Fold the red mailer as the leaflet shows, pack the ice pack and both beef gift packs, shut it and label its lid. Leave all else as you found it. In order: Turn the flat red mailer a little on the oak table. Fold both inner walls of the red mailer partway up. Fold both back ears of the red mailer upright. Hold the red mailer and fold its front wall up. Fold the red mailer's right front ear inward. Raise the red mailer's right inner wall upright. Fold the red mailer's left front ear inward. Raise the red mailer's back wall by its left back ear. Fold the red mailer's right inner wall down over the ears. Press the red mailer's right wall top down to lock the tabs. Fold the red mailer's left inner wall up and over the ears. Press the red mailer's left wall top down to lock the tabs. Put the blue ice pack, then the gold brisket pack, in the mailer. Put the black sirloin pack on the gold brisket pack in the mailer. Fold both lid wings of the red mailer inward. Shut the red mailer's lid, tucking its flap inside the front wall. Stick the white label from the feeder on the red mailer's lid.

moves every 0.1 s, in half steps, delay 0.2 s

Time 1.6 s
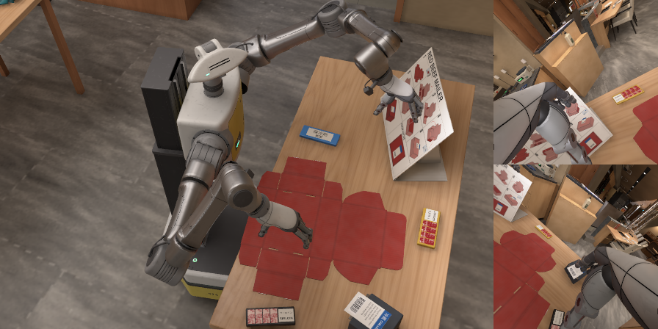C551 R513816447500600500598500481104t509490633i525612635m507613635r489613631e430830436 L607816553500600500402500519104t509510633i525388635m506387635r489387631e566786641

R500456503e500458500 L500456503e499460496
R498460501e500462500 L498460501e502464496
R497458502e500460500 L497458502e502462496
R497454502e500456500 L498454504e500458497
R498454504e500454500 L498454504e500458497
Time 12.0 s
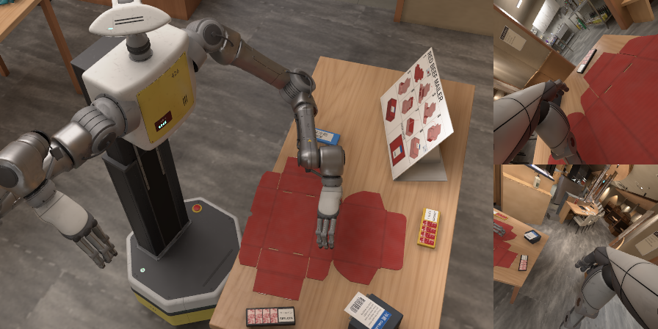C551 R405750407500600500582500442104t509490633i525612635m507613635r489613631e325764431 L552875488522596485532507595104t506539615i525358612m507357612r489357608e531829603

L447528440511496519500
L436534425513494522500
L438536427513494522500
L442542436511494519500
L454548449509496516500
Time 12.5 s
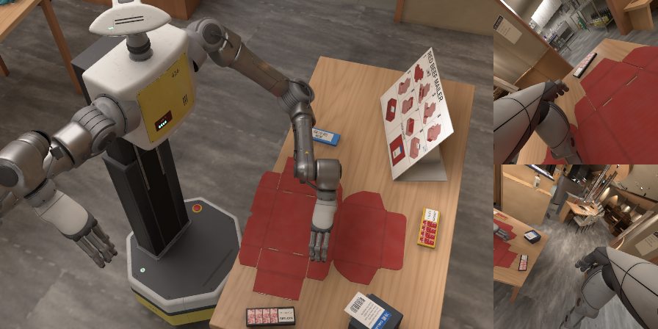C551 R405750407500600500582500442104t509490633i525612635m507613635r489613631e325764431 L543881478511599493528504596104t506539615i525358612m507357612r489357608e529831590

L473560473
L490564493
L498554504
L500534503
L500518503
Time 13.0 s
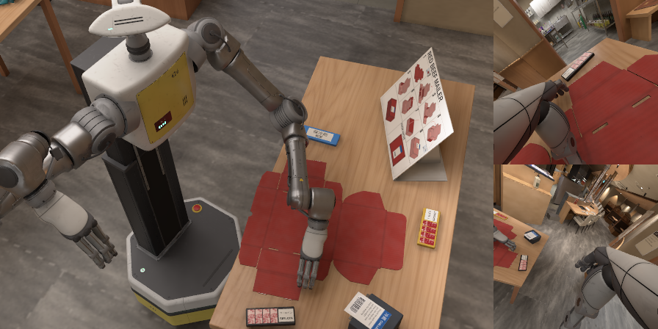C551 R405750407500600500582500442104t509490633i525612635m507613635r489613631e325764431 L532896466500600501525499597104t506539615i525358612m507357612r489357608e522834574

L501516504498500501500
hold
hold
L480514517497512502500
L458514527497524502500i500501502m499501501
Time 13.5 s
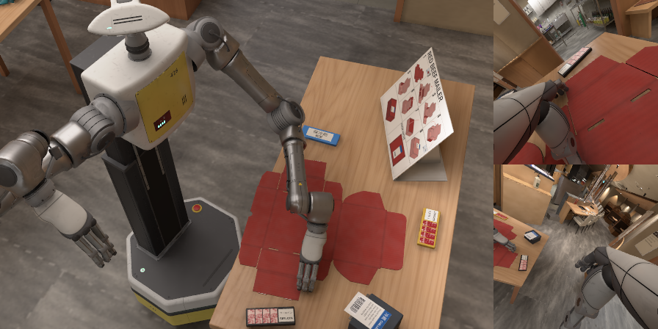C551 R405750407500600500582500442104t509490633i525612635m507613635r489613631e325764431 L532899466501600502525498597104t506540614i525357611m507357612r489357608e520834572

L443514516497530502500
L441514500498532504500i502503503
L463514490498532504500m503502502
L498514487498530504500t500499501m504502502
L529516489498528504500i503503502m505501501
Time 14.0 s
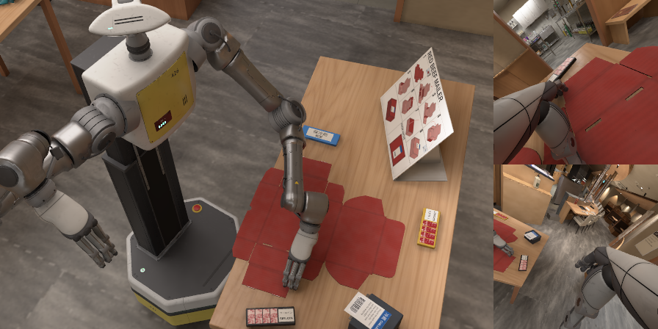C551 R405750407500600500582500442104t509490633i525612635m507613635r489613631e325764431 L523899468502600501543498590104t506540614i523356611m503357612r488357608e521834573

L545516495498524504500i502503502
L537514500
L519514506498508504500i499504503
Li498504503
Li498505503m500502502
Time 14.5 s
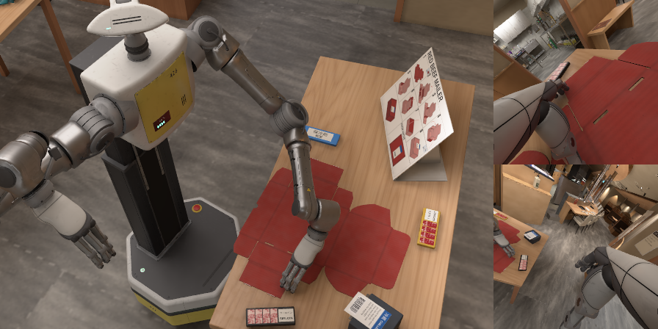C551 R404750406500600500582500442104t509490633i525612635m507613635r489613631e325764431 L528899464501600501559498580104t506540614i527356611m508356612r489357608e523827563

Li498505503m499503502
L506510508493500507500t500499501i497505504
L509506506490498510500
L511508502490492510500m499500500
L514510500493484507500i500501500m499499499
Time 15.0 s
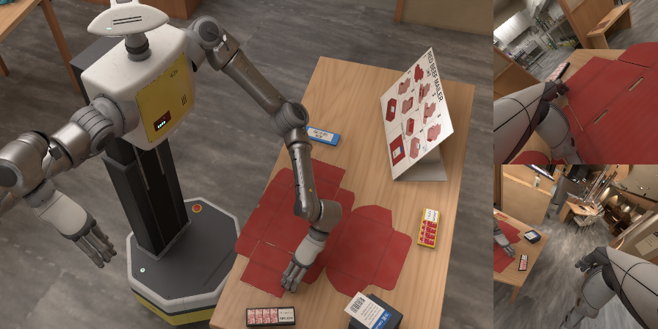C551 R404750407500600500582500442104t509490633i525612635m507613635r489613631e325764431 L528898464501600501560499580104t506540614i525358612m507358613r489357608e523827563

L514512500493484505500i501497498
L510514500495488503500i501497497m500499499
L508516504500494503500i501497498
L505518507501500502500i500499499
L498516511498510504500
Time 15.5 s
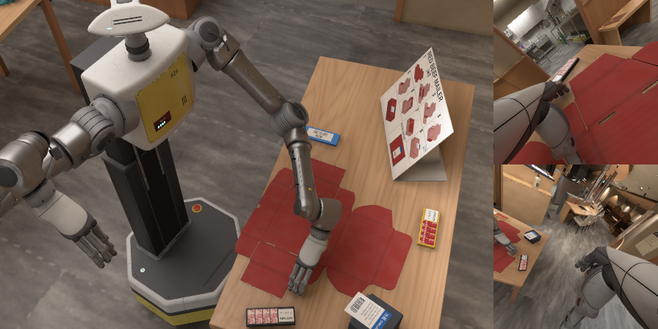C551 R405750407500600500582500442104t509490633i525612635m507613635r489613631e325764431 L531898462501600499549500587104t506540614i525359613m506358612r489357608e523828565

L492514516496518505500
L490514520496522505500m501501502
L490514520496522505500t500498501m501502502
L490514520496522505500i503500501m501503503
L490514517496520505500t500498502
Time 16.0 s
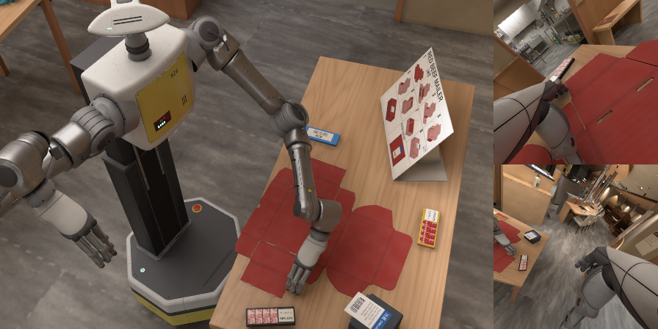C551 R405750407500600500582500442104t509490633i525612635m507613635r489613631e325764431 L530899463502600502556497583104t506540614i522357611m506355611r489357608e523827563

L495514513496516505500i505500501m502504503
L498514511497512507500m502505503
Li506500500
L499514508498506504500i507501500m502505503
hold
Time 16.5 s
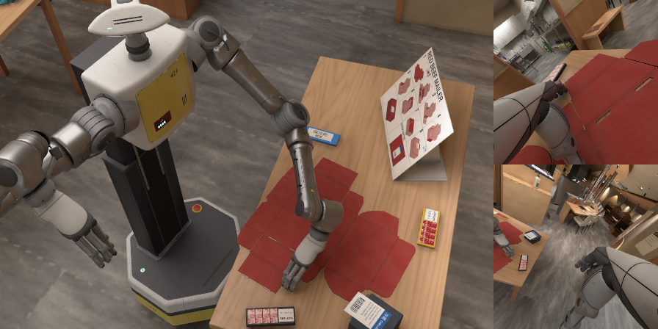C551 R405750407500600500582500442104t509490633i525612635m507613635r489613631e325764431 L529899465502600501565498576104t506540614i521357612m506356611r489357608e523826562

Li506500500m502505503
hold
L499514508m502506504
L502514506
L506514501
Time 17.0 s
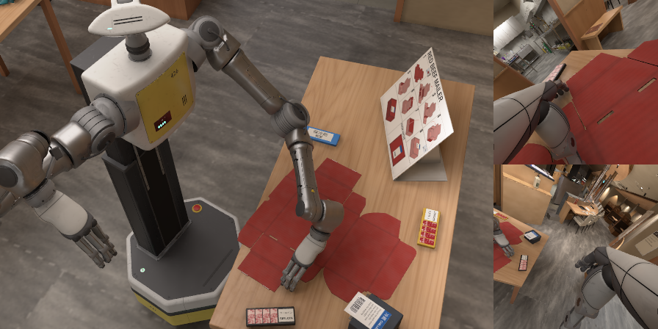C551 R405750407500600500582500442104t509490633i525612635m507613635r489613631e325764431 L529899465502600501566498575104t506540614i525358612m506356611r489357608e523826562

L508514497m501506504
L508510497i501500500
L507492500i499500500
L504468502i497500500m497505503
L502450503i497500500m498501501
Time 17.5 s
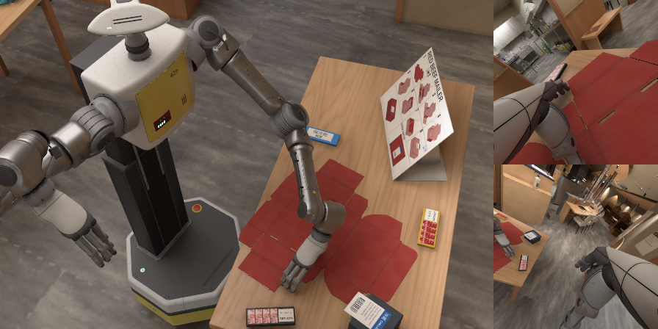C551 R405750407500600500582500442104t509490633i525612635m507613635r489613631e325764431 L530899464502600501566498575104t506540614i529358612m510358612r489357608e522825559

L499444506t500500499i497500500m498496498
L496462505t500501499m499496497
R496498505 Lm500497498
Lt500501499
hold
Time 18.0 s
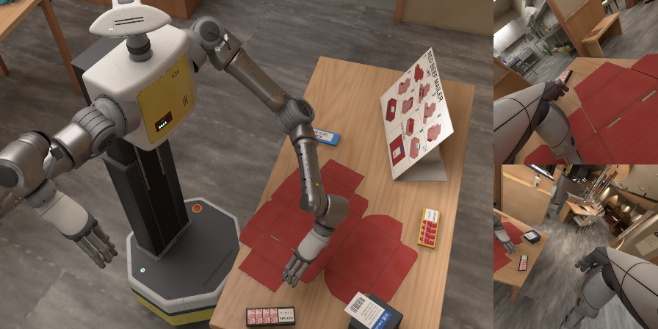C551 R405750407500600500582500442104t509490633i525612635m507613635r489613631e325764431 L530889464501600500567499574104t506538615i525358612m506359613r489357608e526822563

hold
hold
Lt500500501i500501502m500501500
Lt500495505i497507509m499516507r500510506
L500498503t501486512i494518517m498560505r498549513
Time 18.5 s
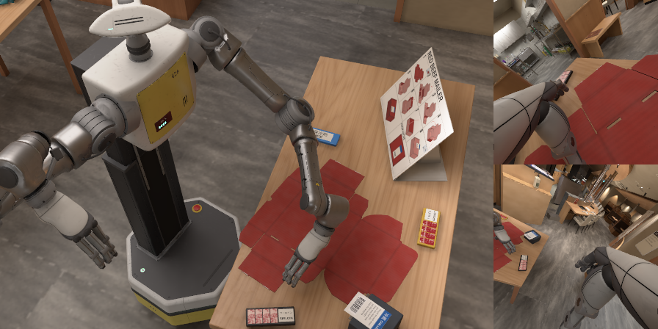C551 R405750406500600500582500442104t509490633i525612635m507613635r489613631e325764431 L530889463500600501567500574104t506539615i525358612m507358613r489357608e526822562

Lt502476515i493522517m499585480r499586492
Lt502479511i495519512m501569461r500581461
Lt502486506i498515507r502545457
Li499508503r502512475
Lm501502495
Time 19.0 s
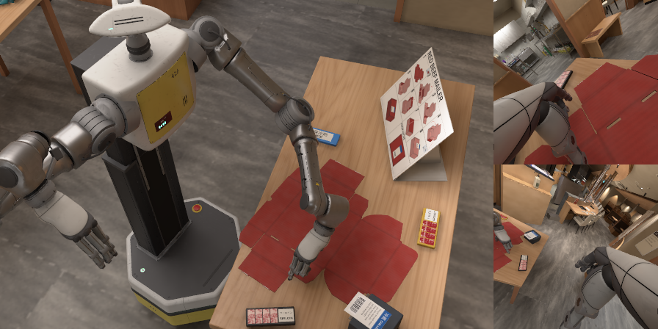C551 R405750406500600500582500442104t509490633i525612635m507613635r489613631e325764431 L530889463500600501567499574089t508517631i517380631m505444597r487444601e526822562

Lr500500494
L510496525498498501500t501496501i500508501
L529494565497496502500t501493501i500511501e527506565
L543492595497494502500t502491501i500512501e535506593
L547492607498492504500t502490500i500510500
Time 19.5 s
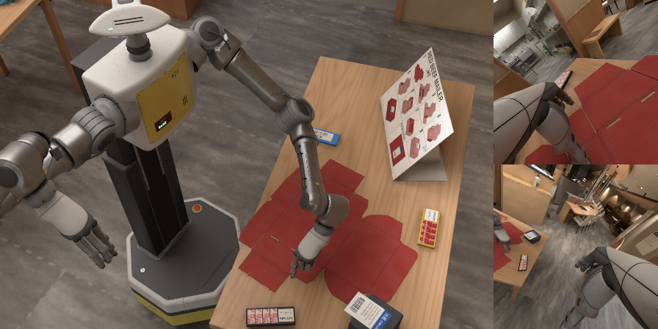C551 R405750406500600500582500442104t509490633i525612635m507613635r489613631e325764431 L531889465500600500567500574072t509509633i516390635m507453581r489456573e527823564

L546492605498492504500t502490500i500510496
L545492601498494504500t502490497i500511492
L545494601498494504500t502491494i500510490
L545494601498492504500t502491491i499504495
L548492601498492504500t503491491i500504496
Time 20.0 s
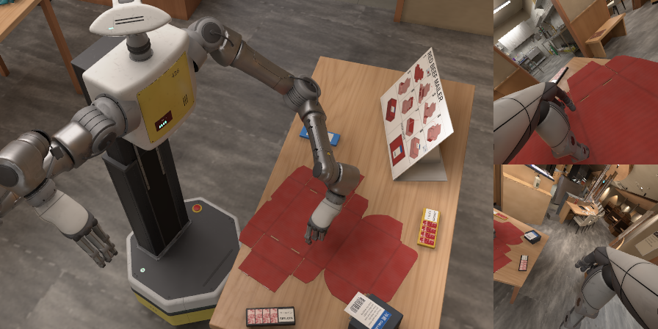C551 R405750407500600500582500442104t509490633i525612635m507613635r489613631e325764431 L543887491498600497562504579045t511493633i517411631m507453580r489456572e534824592

L546492602498492504500t501496495i500503498
L546492602498494504500t500498497
L545494601498494504500t500499499
L545494601498492504500t500498500
L545494601498492504500t500498503i501504499m500500499r500500499e498476566
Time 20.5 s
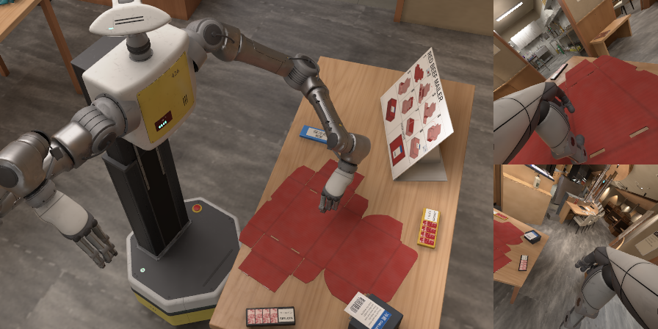C551 R405750407500600500582500442104t509490633i525612635m507613635r489613631e325764431 L556885518495600494556508583031t514482623i516418624m507453580r489456572e535822616

L545492601497494502500t500499500i500500499m499500500e497472561
L547492599497494502500t500499499i500499500
L546494602498492504500
L546494602498492504500
L536494578m501500500
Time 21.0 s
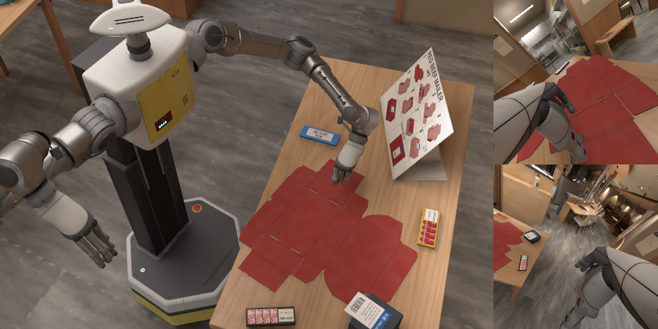C551 R405750407500600500582500442104t509490633i525612635m507613635r489613631e325764431 L568883545493599491550512586028t515480623i517419623m506453580r489456571e534815635

L514496537501498502500
hold
hold
hold
L500498503
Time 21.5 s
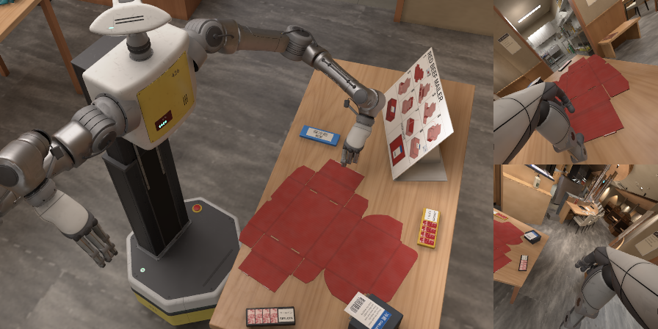C551 R405750407500600500582500442104t509490633i525612635m507613635r489613631e325764431 L575882561491599489546514588028t515480622i517419623m507453580r489456571e532812642

L500498503
Ri499500500m500493500r500498500
Ri496500500m499472494r499479500
Ri493500500m499446474r499445485
Ri493500499m500446451r500438458
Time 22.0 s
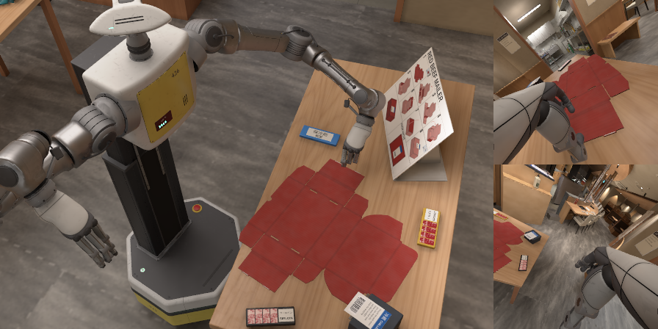C551 R405750407500600500582500442104t509490633i525612635m507611635r489613631e325764431 L575882561491599490546513588028t515480622i517419623m507453580r489456571e532812642

Rm501469459r501459445
Ri498502499r502487459
Rm501498492
Rm500499494r501500494
Rr500500498
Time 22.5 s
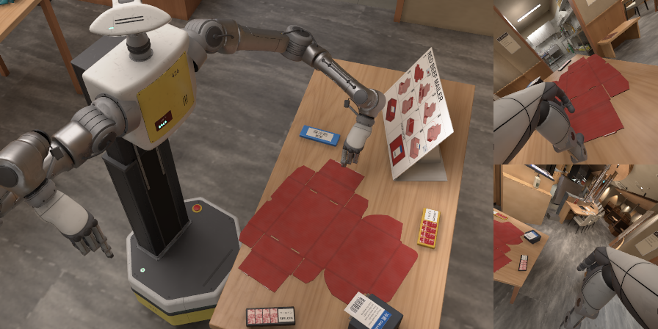C551 R405750407500600500582500442072t509490633i517608635m507548586r489543577e325764431 L575882561491599490546513588028t515480622i517419623m507453580r489456571e532812642

R501502502
R504508499502498499500
R511516495503496500500
R519526492504492499500e511510492
R527538490506490498500e515522487
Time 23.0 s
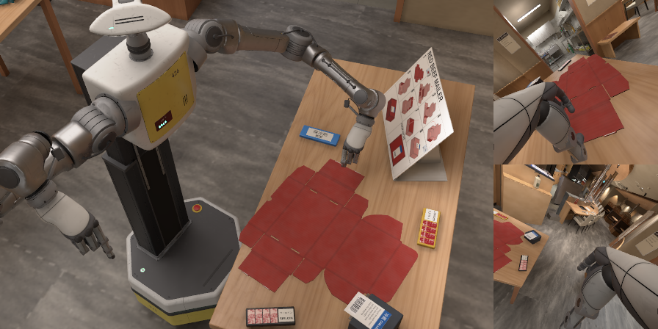C551 R406751407500600501582500443072t509490633i516609635m507547580r489544571e325765431 L575882561491599490546513588028t515480622i517419623m507453580r489456571e532812642

R536548489506488498500e515524487
R543556489506486498500e515522490 Le500502497
R549568490509482499500e520532486
R557574494510480497500e526530484
R565584498509480496500e524536485
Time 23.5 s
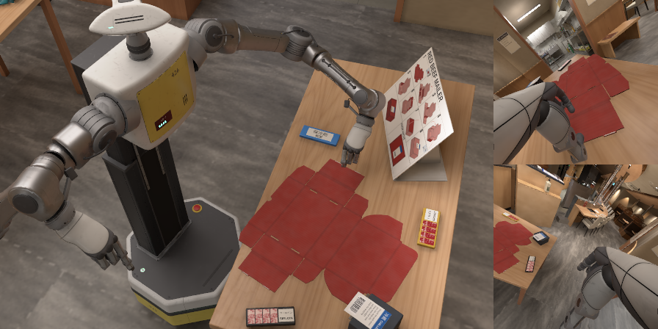C551 R414763403500600506587503451072t509490633i516609635m507547580r489544571e328770429 L575882561491599490546513588028t515480622i517419623m507453580r489456571e532812642

R571592503511478495500e532540482
R576598510511474495500e538542480
R582602518511474495500e542538480
R583608527510474493500e542544483
R585614533509472491500e547552483
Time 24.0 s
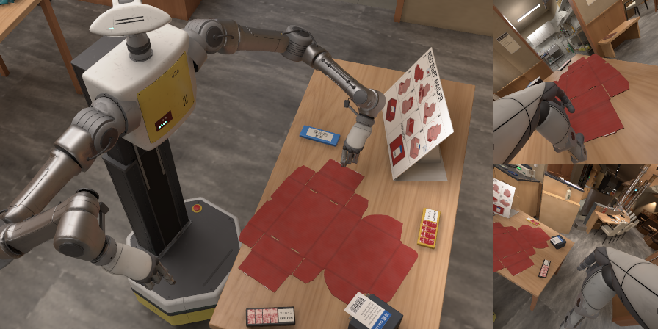C551 R433786403499599517596506471072t509490633i516609635m507547580r489544571e336779424 L575882561491599490546513588028t515480622i517419623m507453580r489456571e532812642

R587622536507470490500e551558486
R588630540505470489500e558564488
R588634548501470487500e561568493
R586634559498470487500e562568497
R583632568495468486500e569566500
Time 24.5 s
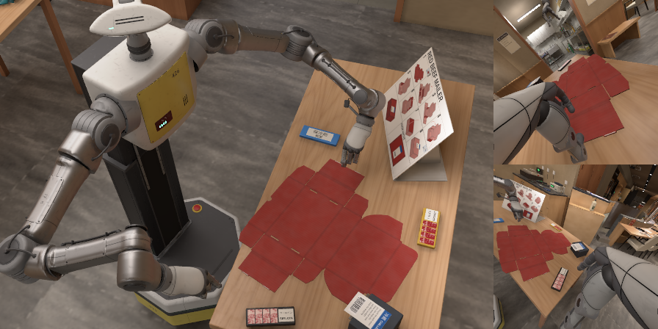C551 R457819412498597525600502499072t509490633i516609635m507547580r489544571e350792419 L575882561491599490546513588028t515480622i517419623m507453580r489456571e532812642

R580626573494468485500e571562503
R573616578492468486500e568556506
R562604583491470487500e565548508
R554592582491472487500e560544511
R544578575492474489500e554536510
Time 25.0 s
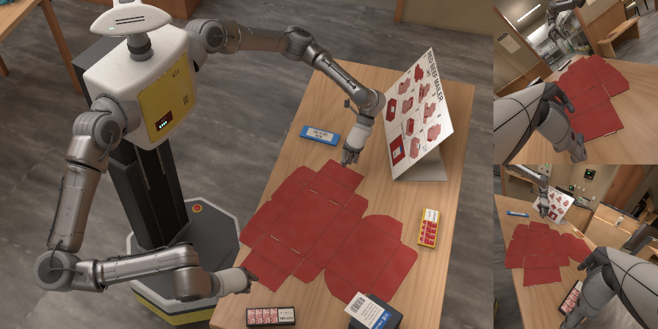C551 R479854429501598522595492529072t509490633i516609635m507547580r489544571e368808419 L575882561491599490546513588028t515480622i517419623m507453580r489456571e532812642

R533564567491476491500e549528510
R525548556491480491500e540520508
R517536544494484492500e529516506
R509524530497490495500e521512505
R503512515e512506503
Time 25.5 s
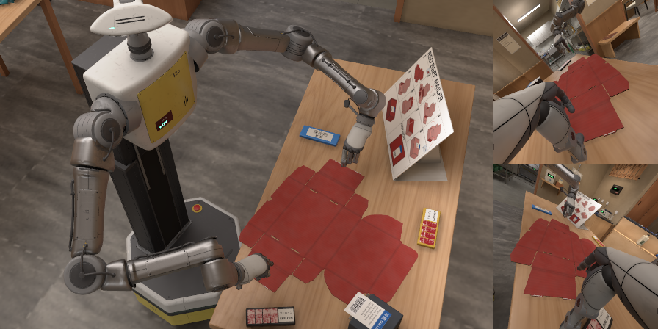C551 R491874448505599515585488551072t509490633i516609635m507547580r489544571e381816422 L575882561491599490546513588028t515480622i517419623m507453580r489456571e532812642

hold
hold
hold
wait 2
R496496501
hold
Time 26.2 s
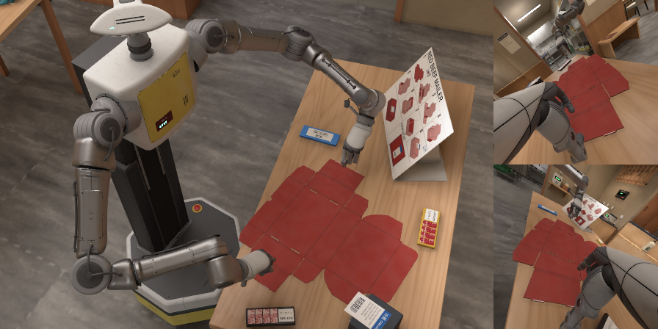C551 R493878452507599514582487555072t509490633i516609635m507547580r489544571e384818422 L575882561491599490546513588028t515480622i517419623m507453580r489456571e532812642

hold
hold
R501514512497486495500t501505501i500498501
R502534520493474493500t501508501i500495500 L498504501
R503550518494480495500t502510500i500492500 L498526501
R501556509498490497500t502510500i500491500 L498548501
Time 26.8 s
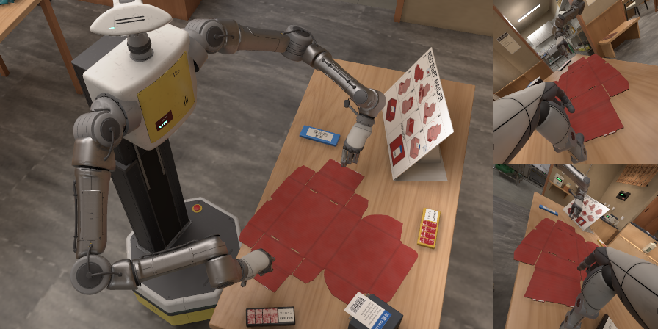C551 R493879453507599513580486559070t509491633i516609635m507547580r489544571e384818422 L575882561491599490546513588028t515480622i517419623m507453580r489456571e532812642

R498556504499496498500t502510499i500491499 L497552500
R498546501t502510496i500490496 L497542500
R498534501t503510492i500490492 L497532500
R498532504t503512490i500490490 L497524500
R499528506t502509495i500497498
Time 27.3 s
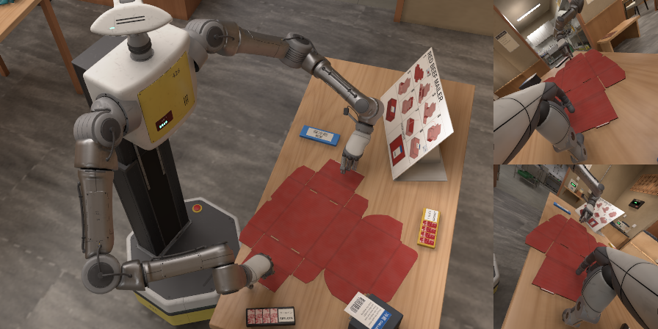C551 R493892455509599511573486567047t512507632i516593634m507547580r489544571e388823426 L575893561491599489546514588028t515480622i517419623m507453580r489456571e531818638

Rt500508500i500493499m500500498r500500499
Rt501515500i502484497m500500496r500500497 L499504498
Rt502524497i504474491r500500497 Lt500501501
Rt501523495i503479490m500500497r500500497
R500504503t498487500i498513500m500500502r500500503 Lt500502502
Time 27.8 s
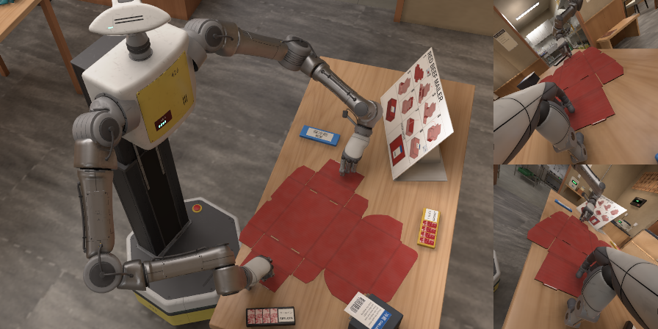C551 R493895455508599510573487567023t515522623i517577626m507547578r489544570e389825427 L575896561491599490546513588027t515479621i517419623m507453580r489456571e530819636

Rt496477501
Rt495473501i497518504r500500503
Rt497481501m500500502 Lt499503502
R498504501t498486501
R509502513500502500500 L500502500
